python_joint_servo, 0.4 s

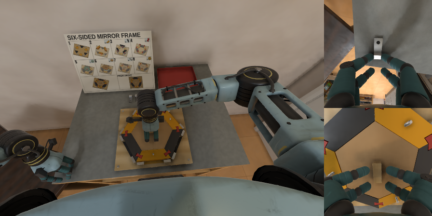R joints 76 15 -100 106 73 -81 95, 343 21 42, 0 0 -100, 100 -3 0, 28, tips 19 -22 109, 19 22 109, -19 22 109, -19 -22 109. L joints 73 105 -110 132 -102 72 -50, 198 380 21, -27 -6 -96, 21 -98 0, 15, tips 19 14 131, 19 -17 131, -19 -15 131, -19 14 131. Torso joints 751. Base. Head -5 58. Camera 121 -4 587, 53 -5 -85, -9 -100 0
right.servo_j([1.330, 0.263, -1.749, 1.851, 1.275, -1.407, 1.660])
right.gripper.move(0.028)
right.move_thumb(0.019, -0.022, 0.109)
right.move_index(0.019, 0.022, 0.109)
right.move_middle(-0.019, 0.022, 0.109)
right.move_ring(-0.019, -0.022, 0.109)
left.servo_j([1.273, 1.832, -1.923, 2.304, -1.772, 1.264, -0.878])
left.gripper.move(0.015)
left.move_thumb(0.019, 0.014, 0.131)
left.move_index(0.019, -0.017, 0.131)
left.move_middle(-0.019, -0.015, 0.131)
left.move_ring(-0.019, 0.014, 0.131)
torso.move(0.751)
base.move(0.000, 0.000, 0.000)
head.move(-0.088, 1.012)

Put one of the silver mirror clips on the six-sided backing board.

right.servo_j([1.311, 0.424, -1.615, 1.750, 1.443, -1.440, 1.963])
right.gripper.move(0.032)
right.move_thumb(0.019, -0.024, 0.109)
right.move_index(0.019, 0.023, 0.109)
right.move_middle(-0.019, 0.024, 0.109)
right.move_ring(-0.019, -0.024, 0.110)
left.servo_j([1.273, 1.830, -1.922, 2.303, -1.770, 1.265, -0.879])
left.gripper.move(0.000)
left.move_thumb(0.019, 0.002, 0.126)
left.move_index(0.019, 0.001, 0.124)
left.move_middle(-0.019, 0.001, 0.124)
left.move_ring(-0.019, -0.003, 0.123)
